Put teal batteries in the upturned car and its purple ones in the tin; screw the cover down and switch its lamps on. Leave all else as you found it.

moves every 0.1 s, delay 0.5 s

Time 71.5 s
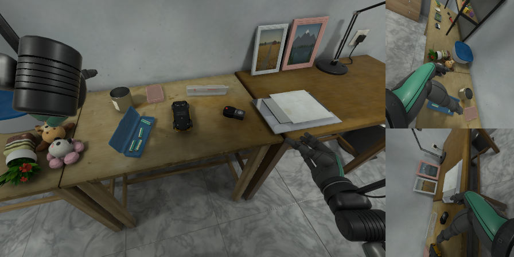C548 R573592322451501587579541545096t515488623i521606624m504606625r487607622l472604602e573590186 L434551326492543590589462526096t515512623i521394624m504394625r487393622l472396602e392490260 E500540

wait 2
Ri501500500r500489501l500498501
Ri502500500m501500500r500458494l502476507
Rm502500500r502437467l506446496
Rm502500500r503452448l507440467
Ri501500500l504464455
Rl501491467
Rl500501486
Rr500500495l501501494
hold
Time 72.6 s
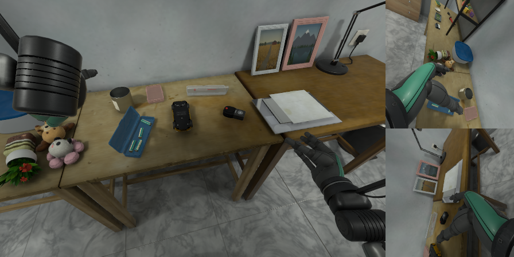C548 R573592322451501587579541545096t515488623i523605624m505606625r489548600l476560604e573590186 L434551326492543590589462526096t515512623i521394624m504394625r487393622l472396602e392490260 E500540

R499498502501499497500r500500498
R497496504502498494500r500500499
R495493506503496489500
R492490509505495485500
R490487511507494480500
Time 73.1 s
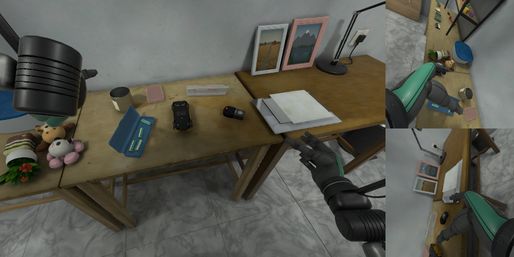C548 R573592322451501587579541545096t515488623i524605624m506606625r490540568l479539560e573590186 L434551326492543590589462526096t515512623i521394624m504394625r487393622l472396602e392490260 E500540

R487486513508493475500
R484483514509491470500e521501517
R481482515511490466500e525499520
R478481515514489462500e526498522
R475480515516489457500e525497525
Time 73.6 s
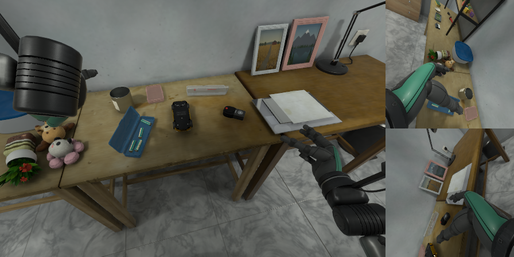C548 R571589325446506584582525551096t515488623i524605624m506606625r490540566l479539559e575590188 L434551326492543590589462526096t515512623i521394624m504394625r487393622l472396602e392490260 E500540

R472482514518488453500
R470483513520488449500
R470487511522487445500
R470491510525487441500
R473497508527487437500
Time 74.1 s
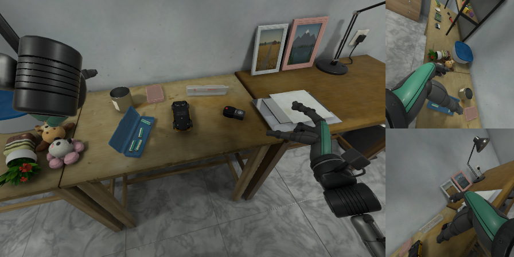C548 R561581333441524577570468563096t515488623i524605624m506606625r490540566l479539559e585591197 L434551326492543590589462526096t515512623i521394624m504394625r487393622l472396602e392490260 E500540

R477502507530486434500
R483507508532485431500e530472533
R490513509534483427500e528469534
R499518511536480422500e527463534
R509519512535477422500e525458533
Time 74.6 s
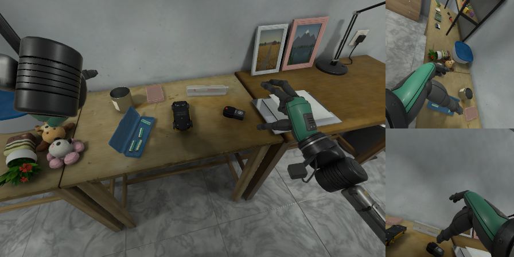C548 R547575339460545580493412546096t515488623i524605624m506606625r490540566l479539559e599587212 L434551326492543590589462526096t515512623i521394624m504394625r487393622l472396602e392490260 E500540

R517515513530476430500e520459529
R519510511523477442500e514465525
R518505508516478453500e509471521
R516501505511479460500e506474518
R517499503508480465500e504476516
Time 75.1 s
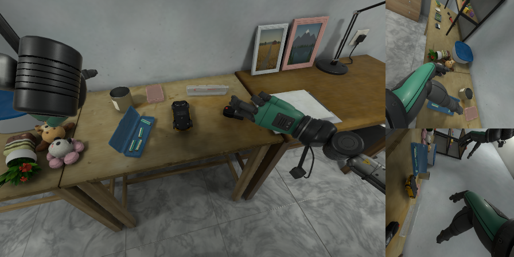C548 R543580345485527595403480490096t515488623i524605624m506606625r490540566l479539559e614572228 L434551326492543590589462526096t515512623i521394624m504394625r487393622l472396602e392490260 E500540

R521497502507481468500e504478512
R526496501505481469500e504478510
R531494500503482470500e503478509
R535491499502483471500e503478505
R539490497501484472500e503479502
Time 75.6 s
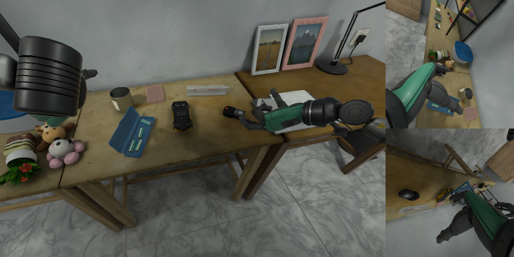C548 R550583349464516592438569464096t515488623i524605624m506606625r490540566l479539559e621555240 L434551326492543590589462526096t515512623i521394624m504394625r487393622l472396602e392490260 E500540

R542488494499485474500e503481499
R543487492497487476500e503483497
R544486490496488478500e503483495
R544486487495488479500e503485493
R543485485494489482500e502489494
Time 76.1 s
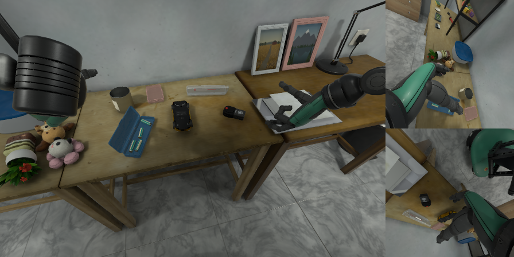C548 R565581348449533579495591458096t515488623i524605624m506606625r490540566l479539559e623544244 L434551326492543590589462526096t515512623i521394624m504394625r487393622l472396602e392490260 E500540

R541485483493490484500e503490492
R538485481492491486500e503491492
R535485480492492488500e502493492
R532486479492493490500e503495492
R530488479492494492500e502496492
